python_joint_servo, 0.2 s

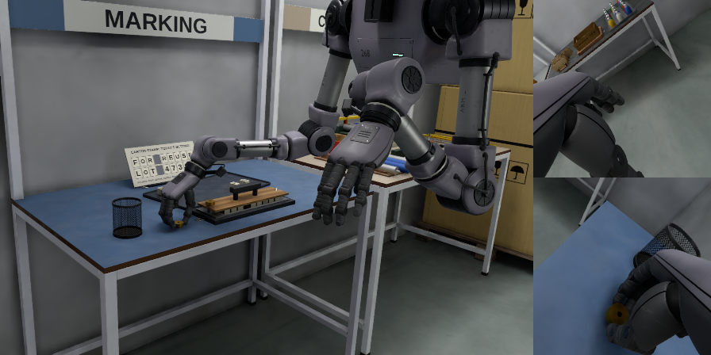R joints 1 10 90 20 -56 -18, 482 -306 18, 0 0 -100, 97 26 0, 22, tips 15 29 124, 22 67 125, 5 65 125, -11 40 62, -27 38 56. L joints -4 7 139 -9 -101 23, 380 331 260, 1 0 -100, -91 -42 -1, 96, tips 15 12 123, 26 -105 124, 5 -106 125, -16 -106 122, -40 -102 103. Torso joints 509. Base. Camera 812 952 501, -41 -87 -26, -91 41 5
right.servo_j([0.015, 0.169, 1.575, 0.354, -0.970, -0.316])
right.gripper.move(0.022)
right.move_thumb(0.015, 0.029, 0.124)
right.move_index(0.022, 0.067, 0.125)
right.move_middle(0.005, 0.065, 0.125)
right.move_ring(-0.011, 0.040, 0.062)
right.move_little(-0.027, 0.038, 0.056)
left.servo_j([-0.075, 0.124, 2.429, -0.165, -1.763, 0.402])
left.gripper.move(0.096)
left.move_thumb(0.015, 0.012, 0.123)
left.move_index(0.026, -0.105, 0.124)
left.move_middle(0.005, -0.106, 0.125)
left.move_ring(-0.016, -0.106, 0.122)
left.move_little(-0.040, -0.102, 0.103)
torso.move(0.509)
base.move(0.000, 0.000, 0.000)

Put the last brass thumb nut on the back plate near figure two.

right.servo_j([0.006, 0.187, 1.693, 0.347, -1.070, -0.270])
right.gripper.move(0.007)
right.move_thumb(0.016, 0.036, 0.122)
right.move_index(0.022, 0.063, 0.124)
right.move_middle(0.005, 0.060, 0.124)
right.move_ring(-0.011, 0.040, 0.060)
right.move_little(-0.027, 0.038, 0.055)
